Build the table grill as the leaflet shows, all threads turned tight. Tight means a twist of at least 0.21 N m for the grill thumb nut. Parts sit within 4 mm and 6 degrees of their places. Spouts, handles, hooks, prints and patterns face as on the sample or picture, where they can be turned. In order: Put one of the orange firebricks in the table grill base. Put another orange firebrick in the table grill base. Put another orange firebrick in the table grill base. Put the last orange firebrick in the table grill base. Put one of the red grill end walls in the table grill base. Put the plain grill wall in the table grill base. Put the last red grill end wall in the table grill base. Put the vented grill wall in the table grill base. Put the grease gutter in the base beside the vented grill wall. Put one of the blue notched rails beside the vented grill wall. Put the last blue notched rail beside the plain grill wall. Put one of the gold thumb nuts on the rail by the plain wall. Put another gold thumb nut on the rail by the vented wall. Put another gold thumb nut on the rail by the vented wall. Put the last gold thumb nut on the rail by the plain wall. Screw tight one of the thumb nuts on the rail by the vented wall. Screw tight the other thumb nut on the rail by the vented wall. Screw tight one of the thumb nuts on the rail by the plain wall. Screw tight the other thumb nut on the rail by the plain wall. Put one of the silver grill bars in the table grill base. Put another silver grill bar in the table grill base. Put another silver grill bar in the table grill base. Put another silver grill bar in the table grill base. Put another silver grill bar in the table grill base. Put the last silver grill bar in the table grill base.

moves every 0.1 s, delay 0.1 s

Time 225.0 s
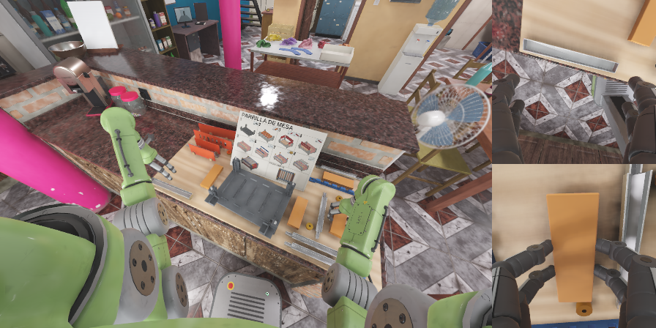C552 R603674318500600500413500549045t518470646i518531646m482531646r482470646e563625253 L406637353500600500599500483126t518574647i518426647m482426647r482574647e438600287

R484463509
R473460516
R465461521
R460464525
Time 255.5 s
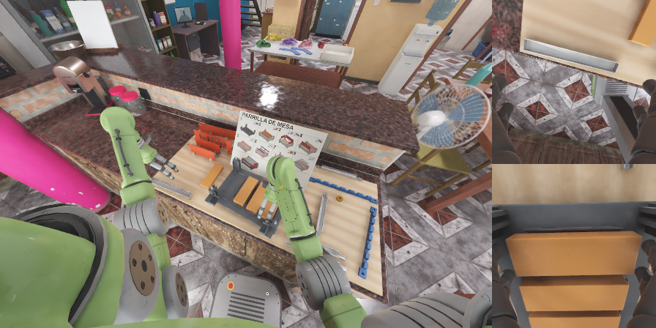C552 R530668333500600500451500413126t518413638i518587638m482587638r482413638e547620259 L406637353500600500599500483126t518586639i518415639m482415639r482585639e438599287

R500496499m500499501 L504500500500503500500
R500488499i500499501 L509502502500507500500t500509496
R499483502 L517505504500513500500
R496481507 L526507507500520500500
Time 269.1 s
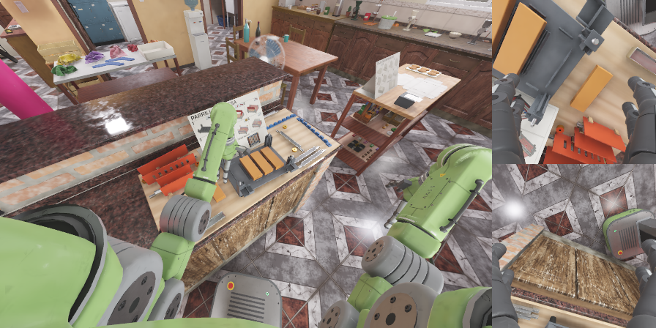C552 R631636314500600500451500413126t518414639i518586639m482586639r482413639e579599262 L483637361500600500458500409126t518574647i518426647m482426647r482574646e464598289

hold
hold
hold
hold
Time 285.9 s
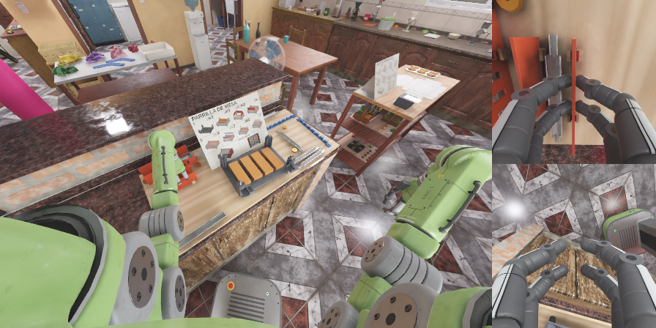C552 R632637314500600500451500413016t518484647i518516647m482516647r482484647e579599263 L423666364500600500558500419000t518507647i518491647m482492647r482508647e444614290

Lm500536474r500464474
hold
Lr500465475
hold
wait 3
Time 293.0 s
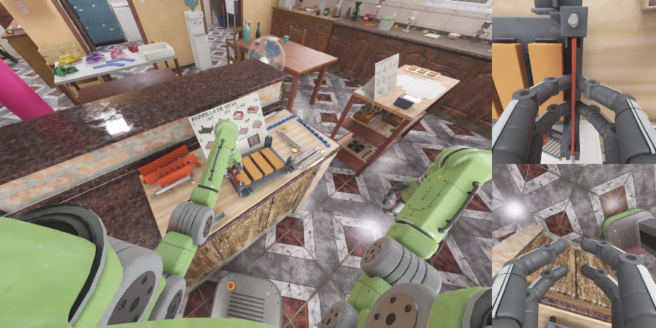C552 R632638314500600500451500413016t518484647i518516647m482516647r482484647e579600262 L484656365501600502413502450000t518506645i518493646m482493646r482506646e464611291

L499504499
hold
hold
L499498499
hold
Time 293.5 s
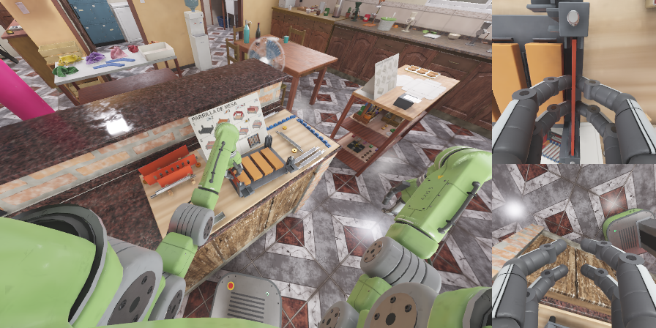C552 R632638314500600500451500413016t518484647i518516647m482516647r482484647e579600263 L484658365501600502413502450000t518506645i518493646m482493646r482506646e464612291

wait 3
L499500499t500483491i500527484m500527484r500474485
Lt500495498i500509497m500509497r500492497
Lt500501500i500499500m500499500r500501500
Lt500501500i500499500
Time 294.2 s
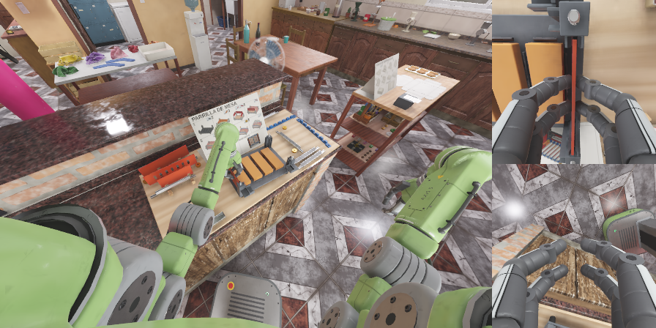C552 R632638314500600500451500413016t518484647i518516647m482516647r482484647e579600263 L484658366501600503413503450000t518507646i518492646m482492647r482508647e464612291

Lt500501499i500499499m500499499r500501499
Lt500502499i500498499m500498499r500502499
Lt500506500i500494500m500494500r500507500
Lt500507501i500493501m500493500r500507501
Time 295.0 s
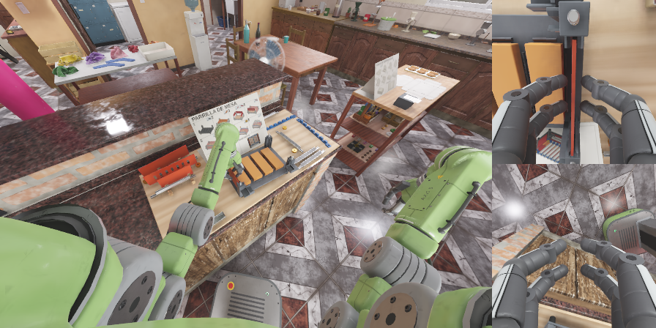C552 R632638314500600500451500413016t518484647i518516647m482516647r482484647e579600263 L484658365501600503413502450015t518516646i518484646m482484646r482516647e464612291

L499486498
L499481498
L498477498
L492475494
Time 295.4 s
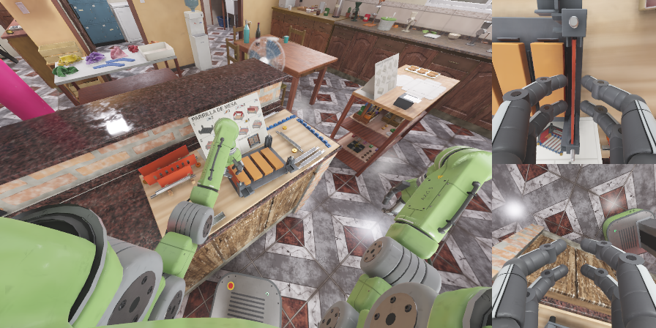C552 R632638314500600500451500413016t518484647i518516647m482516647r482484647e579600262 L484652365501600503413502450016t518516646i518484646m482484646r482516647e464610291

L485475491
L479481489
L478488491
L484497494
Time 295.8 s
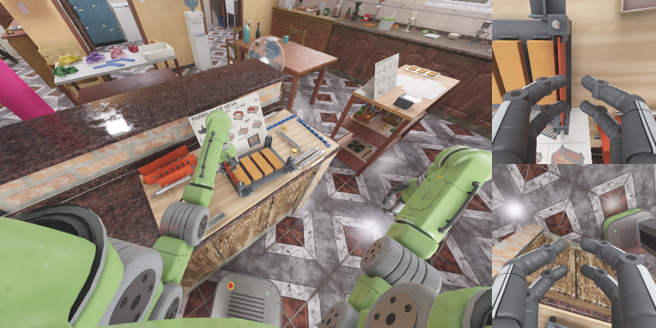C552 R632638314500600500451500413016t518484647i518516647m482516647r482484647e579600263 L478643362501600503413503450016t518516646i518484646m482484646r482516647e462605289

L492502498
L497503499
hold
hold
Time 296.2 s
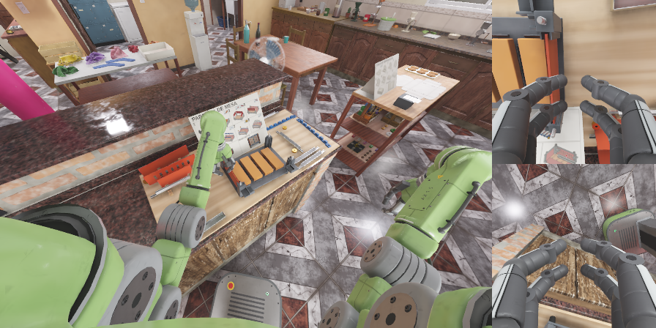C552 R632638314500600500451500413016t518484647i518516647m482516647r482484647e579600263 L475643361501600503413503450016t518516646i518484646m482484646r482516647e461605287

hold
B501500499
B509497495
B521492488
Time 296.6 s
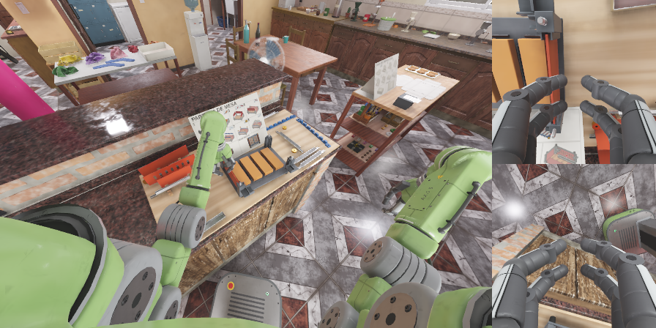C551 R632638314500600500451500413016t518484647i518516647m482516647r482484647e579600263 L475643361501600503413503450016t518516646i518484646m482484646r482516647e461605287

B533487481
B538485477
B538486478
B530489483
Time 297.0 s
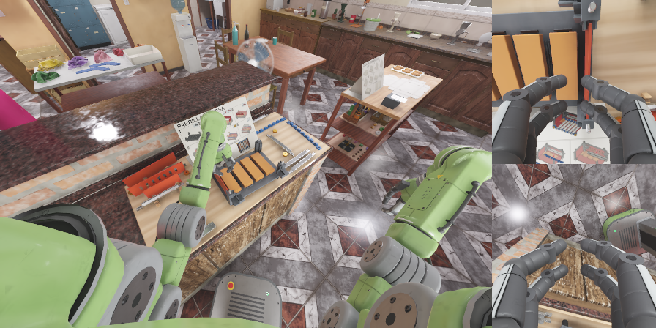C551 R632638314500600500451500413016t518484647i518516647m482516647r482484647e578600262 L475643362501600503413503450016t518516646i518484646m482484646r482516647e460605286

B517494490
hold
hold
hold
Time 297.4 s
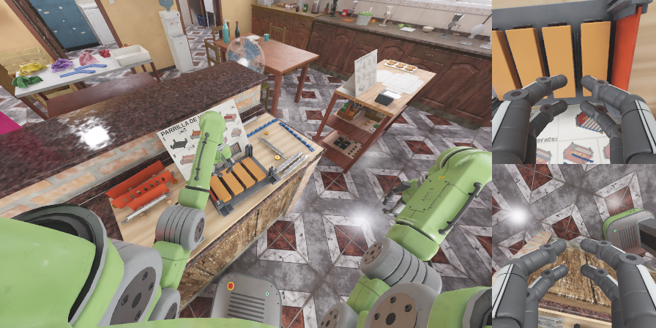C552 R630638312499600500451500413016t518484647i518516647m482516647r482484647e576599259 L474643359501600502413502450016t518516646i518484646m482484646r482516647e458604284

hold
hold
hold
hold
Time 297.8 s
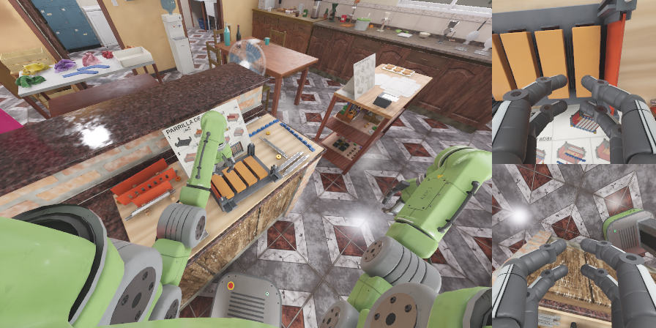C551 R632638314500600500451500413016t518484647i518516647m482516647r482484647e580600264 L476643362501600503413503450016t518516646i518484646m482484646r482516647e461605289

hold
hold
hold
hold
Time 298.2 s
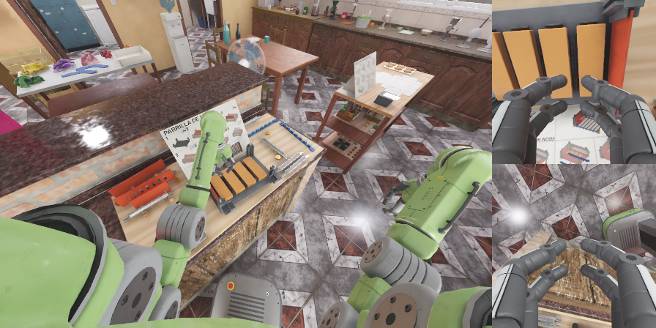C552 R631638313500600500451500413016t518484647i518516647m482516647r482484647e578600262 L475643361501600503413502450016t518516646i518484646m482484646r482516647e460605287

hold
hold
hold
hold
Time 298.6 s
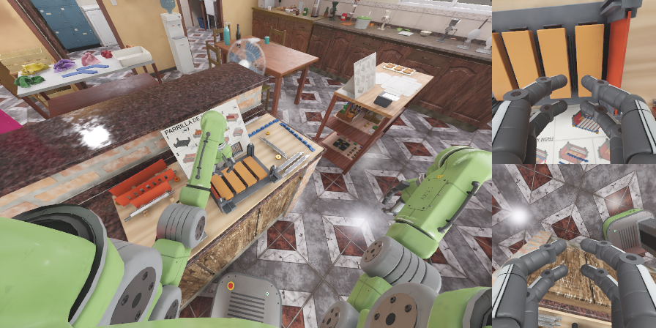C552 R632638314500600500451500413016t518484647i518516647m482516647r482484647e579600263 L475643361501600503413502450016t518516646i518484646m482484646r482516647e461605287

L490498499500501500500
L480497499500503500500
L467496501500507500500
L457496503500510500500
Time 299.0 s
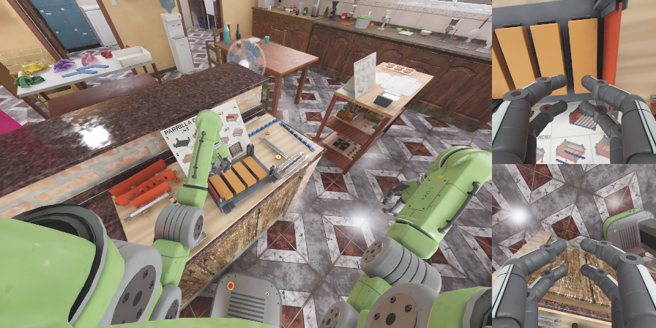C552 R632638314500600500451500413016t518484647i518516647m482516647r482484647e579600263 L470643362501600503412502453016t518516646i518484646m482484646r482516647e459604287

L451496505500514500500
L448496505500516501500
L446497504500518501500
L446498504500519501500e482499509
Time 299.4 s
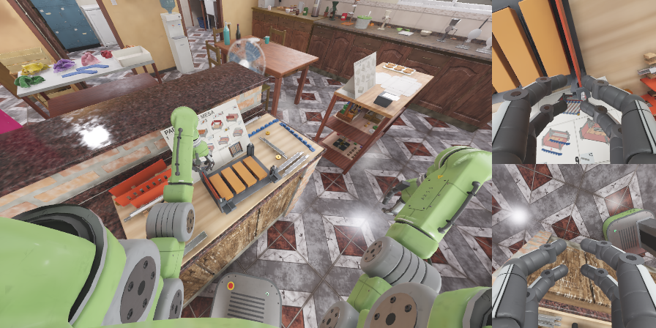C552 R632638314500600500451500413016t518484647i518516647m482516647r482484647e579600263 L450641364502600502404502472016t518516646i518484646m482484646r482516647e453604289

L446501503500519502500e482497510
L446503503500519502500e481495510
R499500499 L447505504500520501500e480495510
L447506505500520501500e479497512
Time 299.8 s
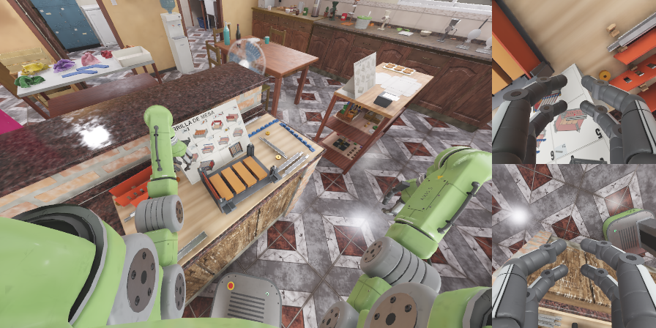C552 R632638314500600500451500413016t518484647i518516647m482516647r482484647e579600263 L427643366501600501400501500016t518516646i518484646m482484646r482516647e445604293

L447508504501520501500e478501511
L447509504501519501500
L448509504500519502500
L448509504500519502500
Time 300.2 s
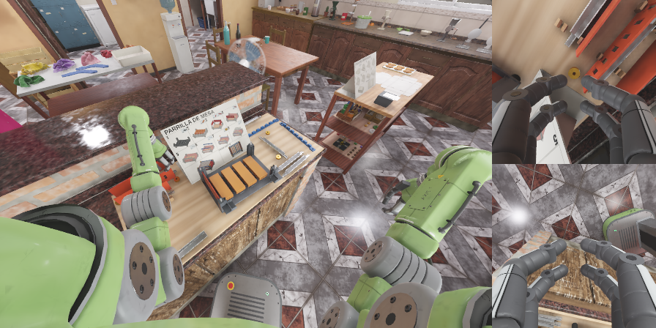C552 R632638314500600500451500413016t518484647i518516647m482516647r482484647e579599262 L405645368501600501404501528016t518516646i518484646m482484646r482516647e436602298

L449511504501519501500
L449511504501519501500
L449512504501519502500
L451513504500518502500
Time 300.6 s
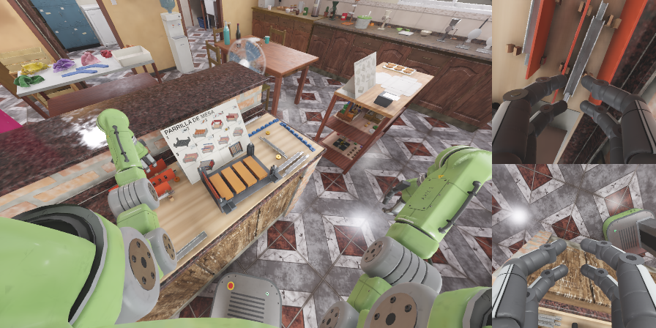C552 R632637314500600500451500413016t518484647i518516647m482516647r482484647e579599262 L384650370501600500415501553016t518516646i518484646m482484646r482516647e424603304

L458513504500515501500
L467511503501512501500
L479507501
L490504500501502502500
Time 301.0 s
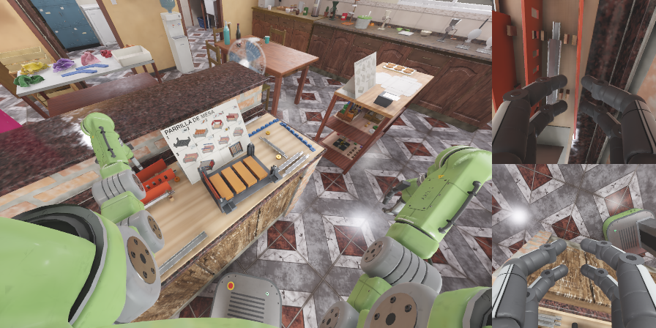C552 R632637314500600500451500413016t518484647i518516647m482516647r482484647e580599262 L367656371501600500428501569016t518516646i518484646m482484646r482516647e414600309

L498501500
hold
hold
L501499499500500500500
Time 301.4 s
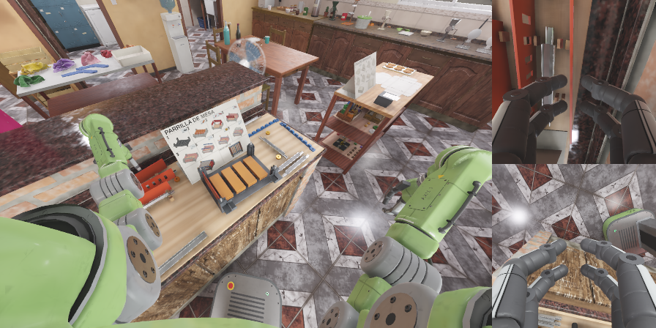C552 R632637314500600500451500413016t518484647i518516647m482516647r482484647e579599262 L365656371500600500428500570016t518516646i518484646m482484646r482516647e412600310

hold
hold
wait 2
L502499499
L504499499
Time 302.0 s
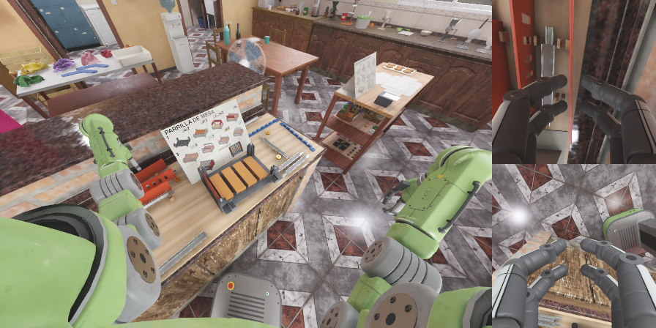C552 R632637314500600500451500413016t518484647i518516647m482516647r482484647e579599262 L366656371500600500428500570016t518516646i518484646m482484646r482516647e412600310

hold
hold
hold
L504503501
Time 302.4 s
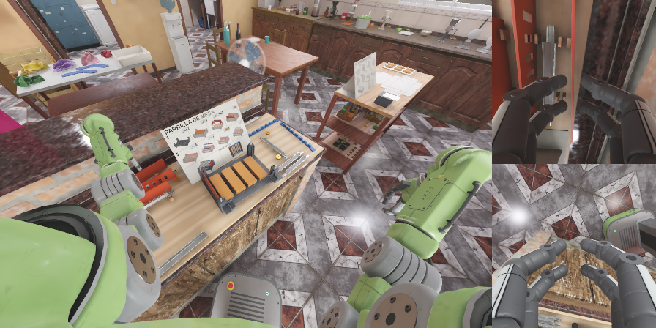C552 R632637314500600500451500413016t518484647i518516647m482516647r482484647e579599262 L366656371500600500428500570016t518516646i518484646m482484646r482516647e412600310

L508509504
L507515503
L504518501
L502517500
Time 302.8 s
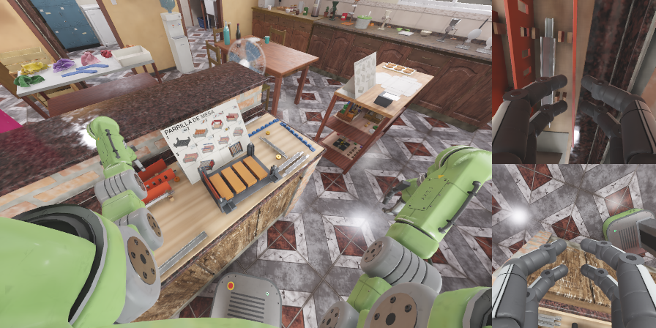C552 R632637314500600500451500413016t518484647i518516647m482516647r482484647e579599262 L368661373500600500428500570016t518516646i518484646m482484646r482516647e413601310

L501514499
L500508498
hold
hold
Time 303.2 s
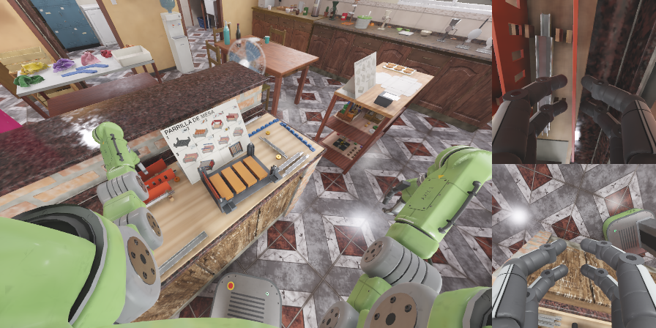C552 R632637314500600500451500413016t518484647i518516647m482516647r482484647e579599262 L368666373500600500428500570016t518516646i518484646m482484646r482516647e414603310

hold
Lt500498500i500502500m500502500r500497500
Lt500496500i500505500m500504500r500495500
Lt500496500r500494500
Lt500496500i500505500m500504500r500494500
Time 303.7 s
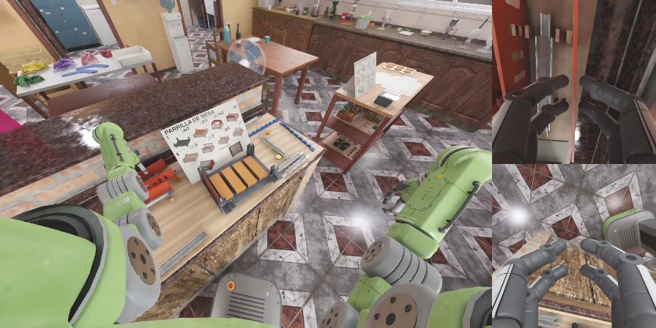C552 R632637314500600500451500413016t518484647i518516647m482516647r482484647e579599262 L368666373500600500428500570010t518513646i518487647m482486646r482513647e414603310

L501499499t500496500i500505500m500504500r500494500
Lt500496500i500505500m500504500r500494499
Lt500496500i500505500m500504500r500498499
Lt500496500i500500499m500505500
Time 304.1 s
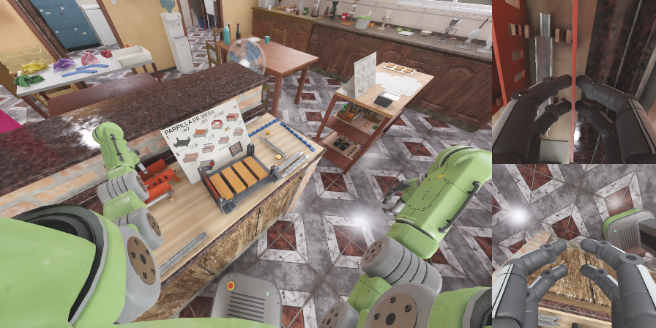C552 R632637314500600500451500413016t518484647i518516647m482516647r482484647e579599262 L369666373500600500428500570001t518508647i518491647m482491647r482508647e414603310

Lt500495498i500509496m500508497r500490496
Lt500485492i500524487m500522488r500475487
Lt500476485i500536477m500534477r500464476
Lt500475484i500537474m500536474r500462473
Lm500535475r500463474
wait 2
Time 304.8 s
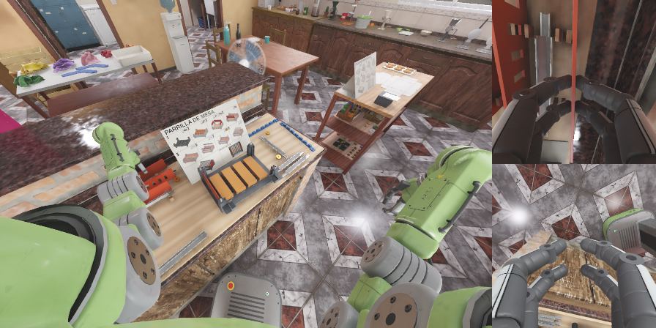C552 R632637314500600500451500413016t518484647i518516647m482516647r482484647e579599262 L369667373500600500428500570000t518506646i518493646m482493646r482506646e414603310

L500490499
L500482499
L500474499
L502470497
L504463494
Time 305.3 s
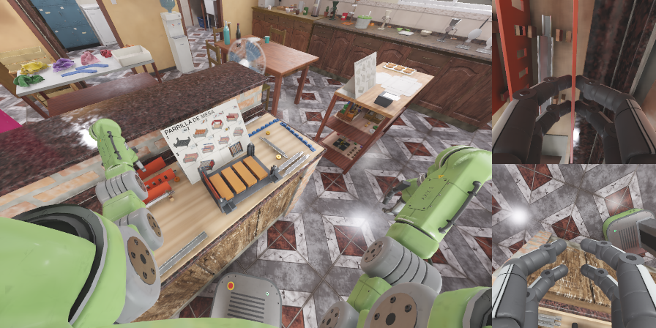C552 R632637314500600500451500413016t518484647i518516647m482516647r482484647e580599262 L369661373500600500428500570000t518506646i518493646m482493646r482506646e414602310

L506457490
L511453484500501500500
L515451477500502500500
L519452471499502500500
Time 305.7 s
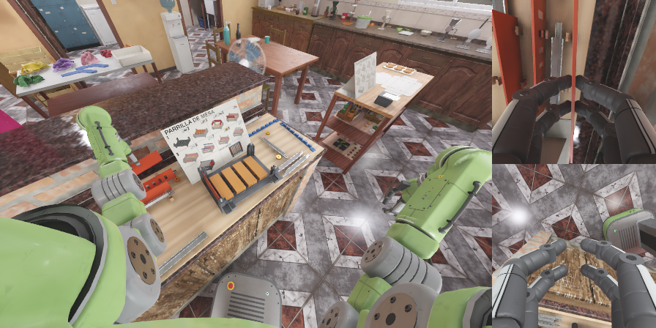C552 R632637313500600500451500413016t518484647i518516647m482516647r482484647e580599262 L370648371500600501428499570000t518506646i518493646m482493646r482506646e416598307

L521453469499502500500
L525456472
L530460479499502499500
L539467493498503499500
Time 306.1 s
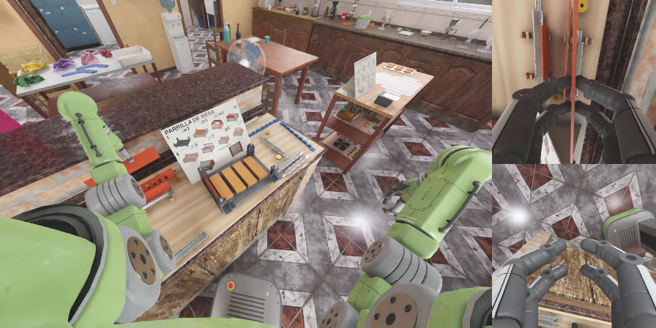C552 R632637314500600500451500413016t518484647i518516647m482516647r482484647e579599262 L379627359499600501430498572000t518506646i518493646m482493646r482506646e422591299

L545474508
L547482521499502500500
L547489530499503500500
L545494534
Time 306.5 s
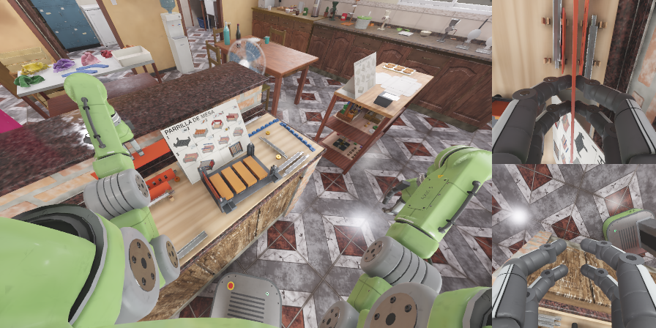C552 R632637314500600500451500413016t518484647i518516647m482516647r482484647e579599263 L396616361499600500433499574000t518506646i518493646m482493646r482506646e431582297

L544497536500502499500
L543499535500502500500
L543500534500502500500
L545501532501502500500
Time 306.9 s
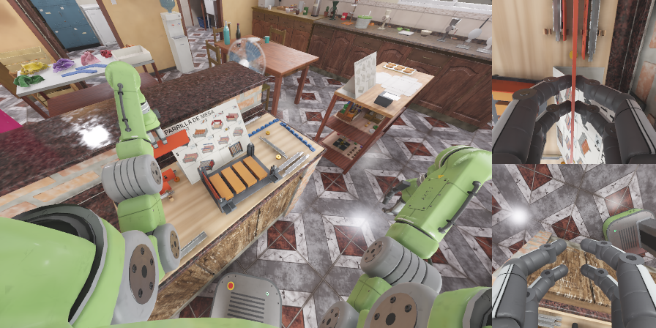C552 R632637314500600500451500413016t518484647i518516647m482516647r482484647e579599262 L414616376499600499435500576000t518506646i518493646m482493646r482506646e437578307

L547502530501502500500
L549503526501502500500
L551504522501502500500
L553506515501502500500
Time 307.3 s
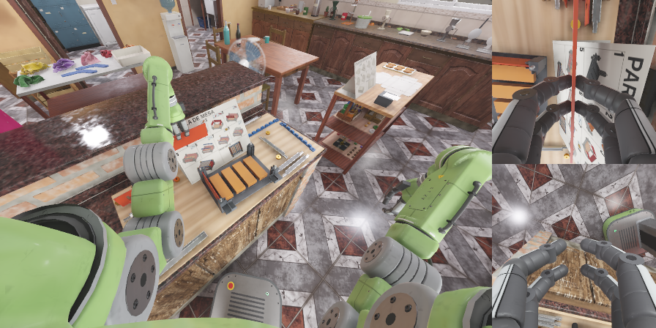C552 R632637313500600500451500413016t518484647i518516647m482516647r482484647e579599262 L433618389499600499438500578000t518506646i518493646m482493646r482506646e445577316

L555508509500502500500i500536475m500536474r500464475
L555510502500502500500
L554511497501502500500
L553514494501502500500
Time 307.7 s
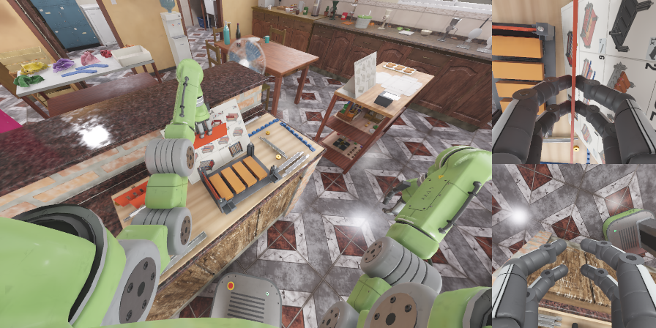C552 R632638313500600500451500413016t518484647i518516647m482516647r482484647e579599262 L456622394498600498440500580000t518506646i518493646m482493646r482506646e455578319

L550517493500502500500
L540521494
L528522495500501500500
L514517497
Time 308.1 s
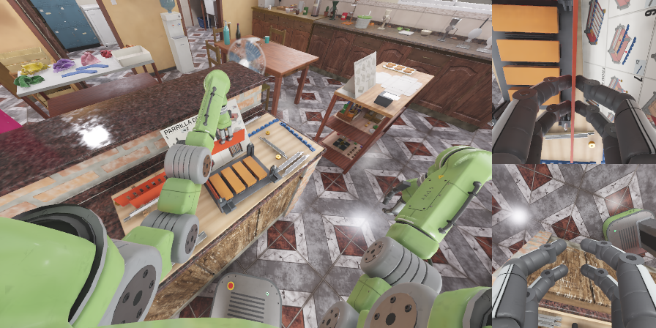C552 R631638313500600500451500413016t518484647i518516647m482516647r482484647e578599262 L476630393498600499442500581000t518506646i518493646m482493646r482506646e465582318

L503508498
L498503498
L498499498
hold
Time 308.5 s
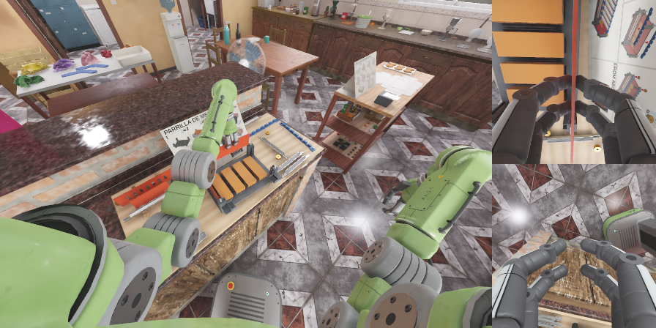C552 R631638313500600500451500413016t518484647i518516647m482516647r482484647e579599262 L480636392498600499442500582000t518506646i518493646m482493646r482506646e467586317

hold
hold
hold
hold
